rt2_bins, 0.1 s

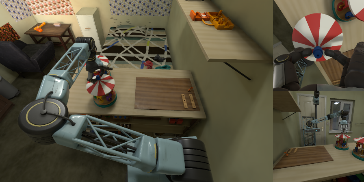R 652 434 258, 2 0 -100, 83 -55 2, 37, tips 0 -32 158, 30 122 159, 0 29 160, -30 122 159. Camera 15 198 898, 61 -5 -79, -8 -100 0

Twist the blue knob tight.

0 128 128 128 127 127 159 192 128 128 128 128 128 128 128 128 128 128 128 128
